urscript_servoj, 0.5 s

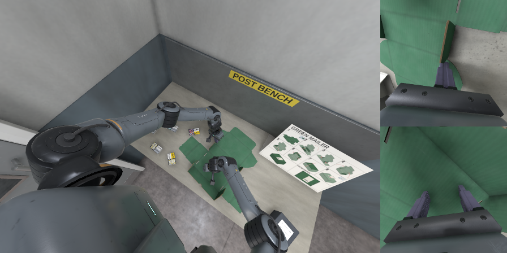R joints 44 3 -94 59 -57 -35 85, 359 18 15, 0 0 -100, -80 60 0, 70. L joints 49 16 -77 40 -52 -4 104, 532 127 45, 3 -34 -94, -5 94 -34, 0. Torso joints 632. Base. Camera 199 45 942, 26 30 -92, 76 -65 0
servoj([0.7708, 0.0459, -1.6422, 1.0317, -1.0035, -0.6085, 1.4751]) # right
rq_move(65) # right
servoj([0.8602, 0.2807, -1.3475, 0.6961, -0.9148, -0.0739, 1.8227]) # left
rq_move(255) # left
set_torso([0.632])
set_base([0.000, 0.000, 0.0000])

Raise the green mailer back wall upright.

servoj([0.7583, 0.0444, -1.6554, 1.0134, -0.9786, -0.6025, 1.4588]) # right
servoj([0.7738, 0.5137, -1.2795, 1.2078, -0.9056, -0.2873, 1.9782]) # left
set_torso([0.631])
set_base([0.000, 0.000, 0.0003])
